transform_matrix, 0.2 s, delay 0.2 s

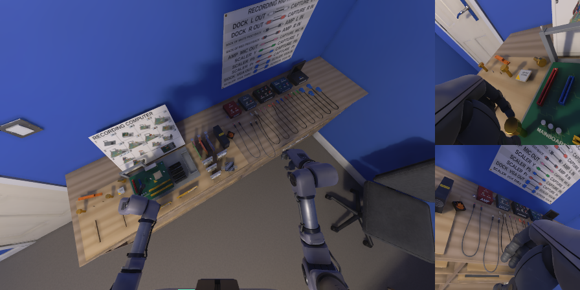R 432 -331 247, 0 0 -100, 100 2 0, 32, tips 15 23 124, 23 70 125, 5 70 126, -13 70 122, -33 70 109. L 257 445 74, 1 -1 -100, 0 -100 1, 13, tips 15 -27 124, 22 -66 125, 5 -44 74, -11 -40 66, -27 -37 59. Base. Head 0 66. Camera 220 0 926, 41 0 -91, 0 -100 0
right matrix: -0.017 1.000 0.003 0.432 1.000 0.017 -0.003 -0.331 -0.003 0.003 -1.000 0.247; gripper: 0.032; thumb: 0.015 0.023 0.124; index: 0.023 0.070 0.125; middle: 0.005 0.070 0.126; ring: -0.013 0.070 0.122; little: -0.033 0.070 0.109
left matrix: 1.000 0.001 0.008 0.257 0.001 -1.000 -0.005 0.445 0.008 0.005 -1.000 0.074; gripper: 0.013; thumb: 0.015 -0.027 0.124; index: 0.022 -0.066 0.125; middle: 0.005 -0.044 0.074; ring: -0.011 -0.040 0.066; little: -0.027 -0.037 0.059
base: 0.000 0.000 0.000
head: 0.002 1.148

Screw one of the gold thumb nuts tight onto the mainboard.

right matrix: -0.017 1.000 0.003 0.432 1.000 0.017 -0.002 -0.331 -0.002 0.003 -1.000 0.247; middle: 0.005 0.071 0.125
left matrix: 0.962 -0.273 -0.006 0.257 -0.273 -0.962 0.001 0.447 -0.006 0.000 -1.000 0.075; gripper: 0.009; thumb: 0.015 -0.031 0.124; index: 0.022 -0.064 0.125; middle: 0.005 -0.043 0.073
